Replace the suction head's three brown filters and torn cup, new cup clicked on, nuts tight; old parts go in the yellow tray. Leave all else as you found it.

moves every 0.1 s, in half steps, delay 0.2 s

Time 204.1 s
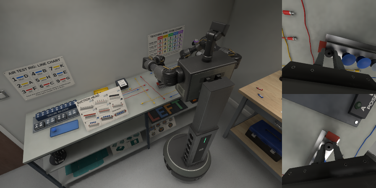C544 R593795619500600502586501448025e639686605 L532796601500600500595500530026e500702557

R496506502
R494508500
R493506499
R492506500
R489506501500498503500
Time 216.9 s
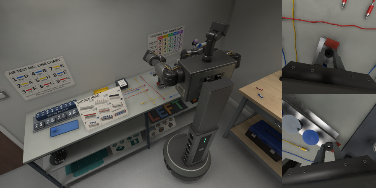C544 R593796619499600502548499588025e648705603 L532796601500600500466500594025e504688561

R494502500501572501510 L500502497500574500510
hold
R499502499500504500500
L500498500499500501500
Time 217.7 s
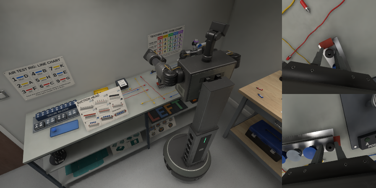C544 R592796619500600503595499533035e646706603 L532796601499600500539501592035e506686562

L499500499
R499498499500476500500 L499500499500474500500
R499498499500432500500 L500498500500430500500
R499500501500396500500e499472507 L500500500501396499500
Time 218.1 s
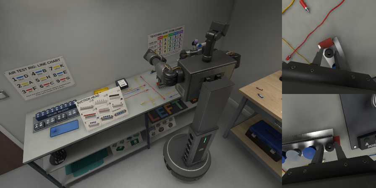C544 R593796619500600503594499533035e647706603 L532796601499600499539501592035e506686562

R499500501500384500500 L500500500501384499500
R499498499500382500500 L500500497500382500500
R499498499500382500500 L500498500500384500500
R501500499500380500500e493468505 L500500500500382500500
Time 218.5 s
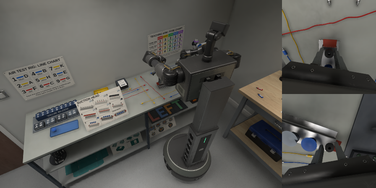C544 R592796619498600502558499581035e646701604 L532796601500600500478500597035e503691560

R500500500500382500500 L500500500500382500500
R500500497500384500500 L501500499500382500500
R499498499500384500500 L500500500500382500500
R500498500500382500500e480468501 L500500500500382500500
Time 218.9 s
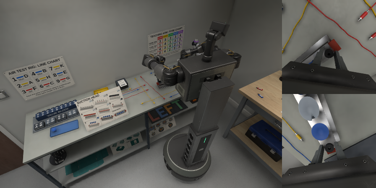C544 R592796619497600501479499598035e645696605 L532796601501600500413501549035e500697558

R500498500500380500500 L501498501500382500500
R501498499500382500500 L501500499500384500500
R501500499500384500500e481482497 L500500500500384500500e501514499
R501500499500382500500e484496500 L500500500500382500500
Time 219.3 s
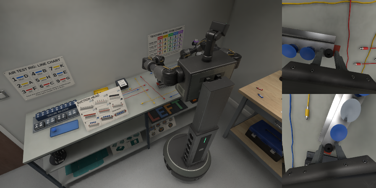C544 R592796619498600498413499550035e641690605 L532796601501600500405501469035e499703556

R500500500500382500500e494504498 L500498500500382500500e501500501
R503500500500382500500e496504499 L501500499500382500500e502494504
R501500499500382500500e493500499 L500498500500382500500e502492504
R503498500500380500500e493500499 L500500500500380500500e503498503
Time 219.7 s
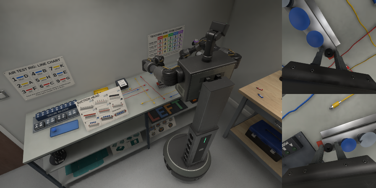C544 R592796619500600497404499471035e638688605 L532796601500600501458501409035e499705555

R500498500500382500500e494500498 L500498500500382500500e501498501
R500500500500382500500e496502499 L501500499500382500500e503502500
R500500500500382500500e496500499 L501498499500382500500e501500501
R499500501500382500500e497498500 L500500500500382500500e503496503
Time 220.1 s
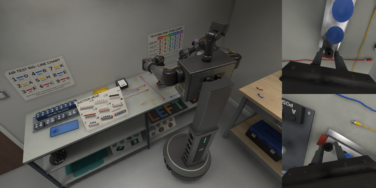C544 R593796619502600498458499409035e637688604 L532796601500600501539501408035e499704556

R500500500500382500500e500500500 L500500500500382500500e501498501
R501498501500382500500 L500498500500382500500e501496501
R501498501500384500500 L500498500500384500500
R499500501500408500500 L500498500500408500500e501506499
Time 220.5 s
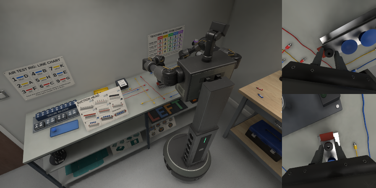C544 R593796619503600500539499408035e636688604 L532796601499600500595501468035e500704556

R499500499500452500500e497496500 L500500497500450500500
hold
hold
R503500500500500500487 L500500500500502500487
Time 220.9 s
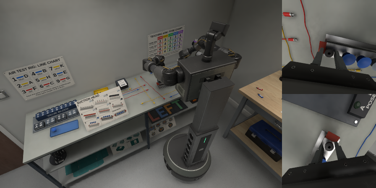C544 R592796619502600502585499448035e635684604 L532796601499600500596501529035e500705556

hold
R500500500
hold
hold
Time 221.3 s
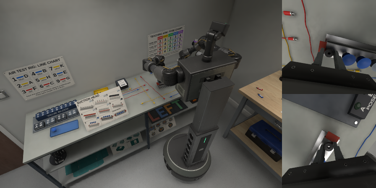C544 R593796619502600502586499449027e635685604 L532796601499600500596501530026e500705556

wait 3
R499500501500546500500 L500500500500546500500
R500500500500592500500 L500500500499592499500
R499500499500616500500 L500500500499616499500
R499500499500618500500 L500500500500616500500e502474507
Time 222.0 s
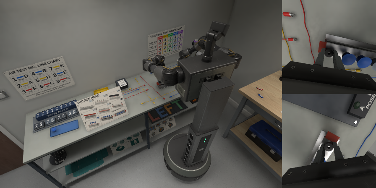C544 R593796619502600502580499440026e636686604 L532796601499600500598501519026e500704556

R500500497500618500500 L500500500500618500500
R500500497500618500500 L500500500500618500500e506466511
R498500496500618500500 L500500500500618500500
R498500496500618500500 L500500500500618500500
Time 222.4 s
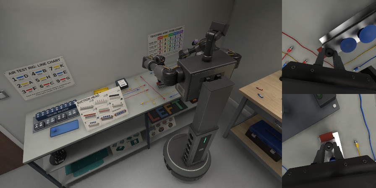C544 R593796619503600500510499401026e638692604 L532796601499600500581500441026e500700557

R498500496500618500500 L501500499500618500500
R497500495500618500500 L501500499500618500500
R497500495499618501500 L501500499500620500500e515470510
R497500495500616503500 L501500499500616500500
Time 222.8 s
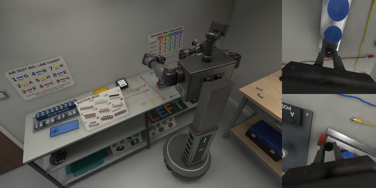C544 R593796620502600498433500425026e642698604 L531796601500600500512500401026e501694559

R495500493500618500500 L501500499500618500500
R495500493499618501500e513514498 L501500499500618500500e503492503
R495500493499618501500e511508499 L501500499500618500500e500500500
R494500495499618501500e510504501 L500500497500618500500e499502499
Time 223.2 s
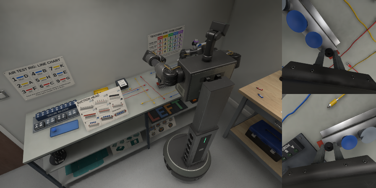C544 R593796620500600498400500499026e646704603 L532796602500600500434500425026e504688561

R494500495500618500500e507508498 L500500497500618500500e499502499
R494500498501616501500e506504500 L500500497499618499500e499502499
R496500499501618501500e506504500 L500500497499618499500e501500499
R496500499501616501500e503500500 L500500497500616500500e501500501
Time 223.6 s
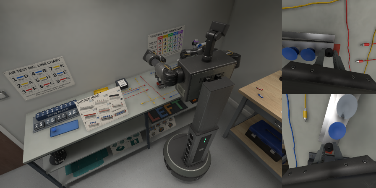C544 R593796619498600499432500573025e648705603 L532796602500600500400500498026e504688561

R496500499500616500500e500496500 L500500497500616500500e500502500
R497500497500618500500e500500500 L500500497500618500500e501504499
R497500497501618501500e497496500 L498500496500618500500e500498503
R497500497501618501500e494492500 L498500496500618500500e499500501
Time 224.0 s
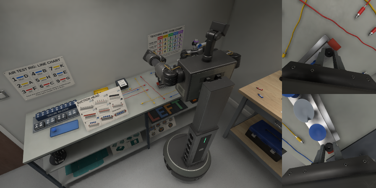C544 R593796619498600501509499600025e648705603 L532796602500600500432500573026e504688561

R497500497500616500500e492496500 L497500497500616500500e500504500
R497500497500608500515 L499500499500608500515
R497500497500570500509 L499500499500570500509
R497500497500528500500 L499500499499530501500
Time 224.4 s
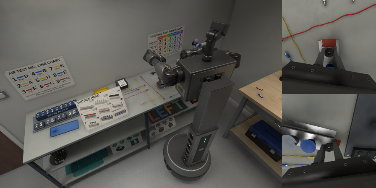C544 R593796620499600503580499560025e647704603 L532796601500600500508500600026e504688561

R499500499500506500500
L500500500500500500500
hold
R501500499
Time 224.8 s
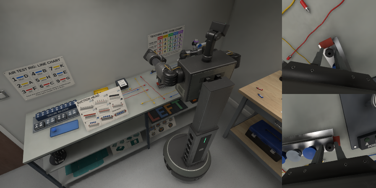C544 R592796619500600503595499532034e646706603 L532796601499600499539501592035e506686562

hold
hold
hold
R500500500500454500500 L500500500500454500500
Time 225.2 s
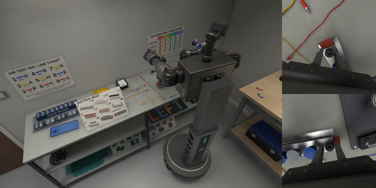C544 R592796619500600503595499532034e647706603 L532796601500600500539501592035e506686562

R500500500500406500500e502474507 L500500500500406500500
R500498500500382500500 L499500499500382500500
R499498499500384500500 L499498499500384500500
R499500499500384500500 L500500500500384500500
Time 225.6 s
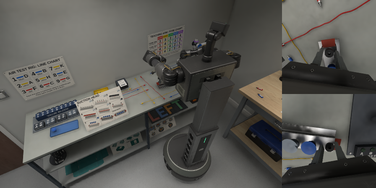C544 R593796619499600503574499568034e647704603 L532796601500600499498501600035e504689561

R500500500500382500500 L501500501500382500500
R500500500500382500500e488468505 L500500500500382500500
R499498499500382500500 L500500500500382500500
R499498499500382500500 L499500499500382500500
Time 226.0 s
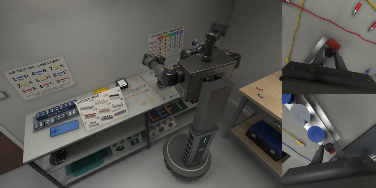C544 R592796619497600501500499600034e646699604 L532796601501600499425501566035e501695559

R500500497500382500500 L499500499500382500500
R501500499500382500500 L500500500500382500500
R501500499500382500500e474464499 L503500500499382501500
R500498500500382500500e477472499 L500500500499382501500e503514497
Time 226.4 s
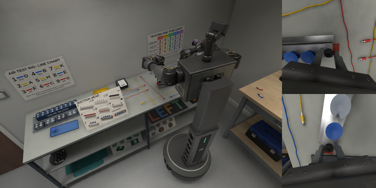C544 R592796619498600499426499567034e643693605 L531796601501600500401501489035e499701557

R501498501500382500500e483486498 L501500499500384500500
R501500499500384500500e491498498 L500500500501384501500e500500500
R501500501500382500500e493502499 L500500500500382500500e501498501
R501500499500382500500e494504498 L500500500500382500500e500494503
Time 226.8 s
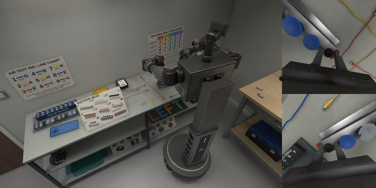C544 R593796619500600497400499490034e639688605 L532796601501600500441501420035e499705555

R501500499500382500500e493500499 L500500500500382500500e501500501
R500498500500382500500e493498499 L500498500500382500500e501504499
R500500500500382500500e494500498 L500498500500382500500e501498501
R500500500500382500500e499500499 L500500500500382500500
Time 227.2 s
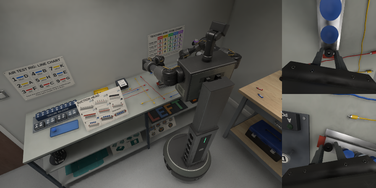C544 R593796619502600498440499420034e637688604 L532796601500600501520501402035e499704556

R500500500500382500500e497498500 L501500499500382500500e503500503
R501498501500382500500e500498500 L501500499500382500500e501496501
R501500501500384500500e503500500 L500500500500384500500e503494503
R500500500500384500500 L500500500500382500500e503496503
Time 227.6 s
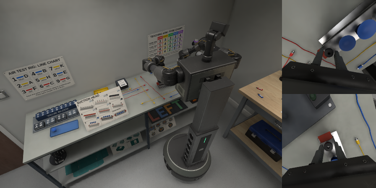C544 R593796619503600500519499402034e636688604 L532796601499600500586501449035e499705556

R500500500500390500500 L501500499500390500500
R500498500500428500500 L500498500500430500500
L499500499500472500500
R500500500500496500500
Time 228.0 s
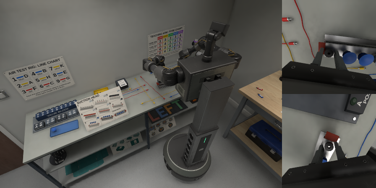C544 R593796619502600502583499444034e635686604 L532796601499600500597501524035e500705556

R500500500500500500488 L501500499500500500487
hold
hold
hold
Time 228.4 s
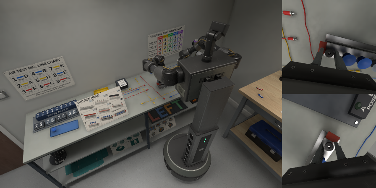C544 R593796619502600502586499449029e635685604 L532796601499600500596501530035e500706556

hold
hold
hold
hold
hold
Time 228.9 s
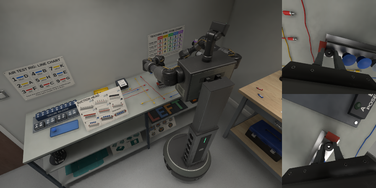C544 R593796619502600502586499449026e635685604 L532796601499600500596501529027e500706556

hold
R499500501500546500500 L499500501500546500500
R500500500500592500500 L499500501500592500500
R500500500500618500500 L499500501500616500500e502470510
R499500499500620500500 L500500500500618500500
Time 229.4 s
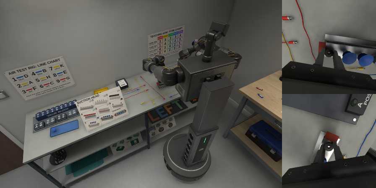C544 R593796619503600502574499433026e635686604 L532796601499600500600501510026e500705556

R500500497500618500500 L500500500500618500500
R500500497500616500500 L500500500500618500500
R498500496500618500500 L500500500500620500500
R498500496500620500500 L500500500500620500500e511468512
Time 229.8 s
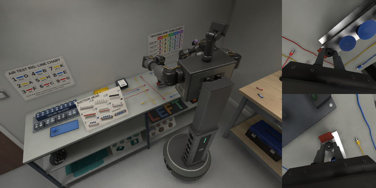C544 R593796619503600499500499400026e638692604 L531796601499600500575501434026e500700557

R498500496500618500500 L501500499500618500500
R498500493500616500500 L501500499500616500500
R498500493500618500500 L501500499500616500500
R497500495499618501500 L501500499500618500500
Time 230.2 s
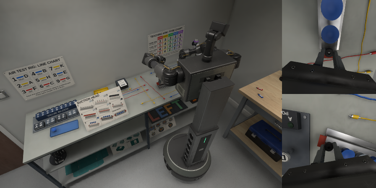C544 R593796620502600498426500433026e642698604 L531796601500600500500500400026e501694559

R495500493499616501500 L501500499500618500500
R495500493499618501500e513514498 L503500497500620500500e507488504
R495500493500618500500e513510498 L503500497500618500500e503500500
R496500496501618501500e511506499 L501500496500618500500e500502500
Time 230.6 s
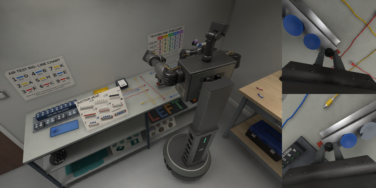C544 R593796620499600497400500509026e646704603 L531796602500600500427500432026e504688561

R494500498501616501500e508508499 L501500496499618499500e501502499
R494500498500618503500e506502500 L501500496499620499500e499500501
R494500498499618501500e504502501 L501500496500616500500e503502500
R496500499499618501500e503500500 L500500497500616500500e501500501
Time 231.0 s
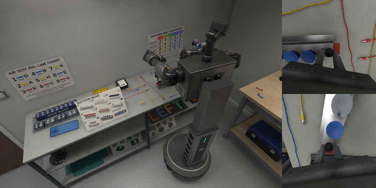C544 R593796619498600499440499580025e648705603 L532796602500600500400500509026e504688561

R496500499501618501500e500500500 L498500496500618500500e500502500
R496500499501616501500e497498500 L498500496500618500500e499502501
R496500499501618501500e496496502 L498500496500618500500e501500501
R496500499500618500500e494496500 L497500497499618501500e506498500
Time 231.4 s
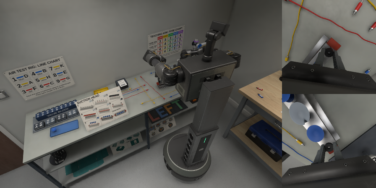C544 R593796619498600501519499598025e648705603 L532796602500600500439500580026e504688561

R497500497500618500500e493500499 L497500497499618501500e503500500
R497500497500612500509 L497500497500612500514
R497500497501572501500 L497500497500572500508
hold
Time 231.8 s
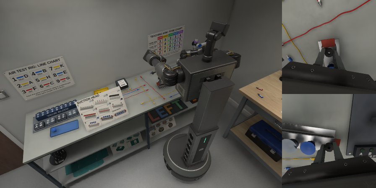C544 R593796620500600503585499552025e647705603 L532796601500600500518500598026e505688561

R500500500500504500500
hold
R500500500
hold
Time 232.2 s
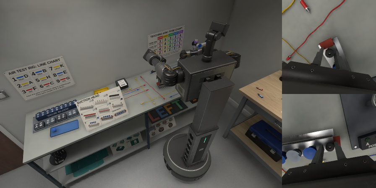C544 R592796619500600503595499532034e647707603 L531796601500600500539500592034e505686562

L500500500
hold
hold
R500500500500454500500 L500500500500454500500
R500500500500408500500 L500500500500408500500
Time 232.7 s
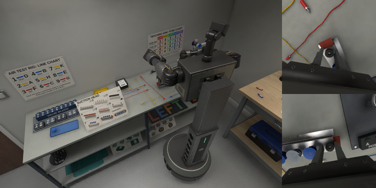C544 R592796619500600503595499532034e647707602 L532796601500600500539500592034e505686562

R500500500500384500500e500470508 L500500500500384500500
R499500499500382500500 L500500500500382500500
R499498499500380500500 L500500500500382500500
R500498497500380500500 L500500500500382500500
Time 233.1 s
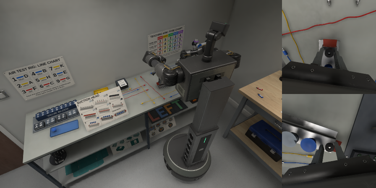C544 R593797619498600502559499581034e647704603 L532796601500600500479500598034e503690561

R501500499500382500500e490468505 L500500500500382500500
R500500500500384500500 L500500500500384500500
R499498499500382500500 L499500499500382500500
R500498497500382500500 L499500499500382500500
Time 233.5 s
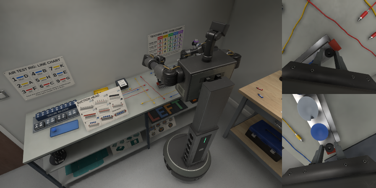C544 R593797619497600500479499598034e646698605 L532796601500600500413500550034e501696559

R501500499500382500500 L499500499500382500500
R501500499500384500500e473468500 L500500500500384500500
R500498500500382500500 L501500501500382500500e498518493
R500498500500382500500e481482497 L501500499500382500500e501510499
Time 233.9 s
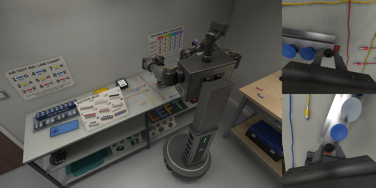C544 R592797619498600498414499550034e642692605 L531796601501600500405501469034e499702556

R500500500500382500500e491500498 L500500500500382500500e501498501
R503500500500382500500e496504499 L500500500500382500500
R501500499500382500500e493500499 L501498501500382500500e503500503
R501500499500382500500e491498498 L501500499500382500500e502494504
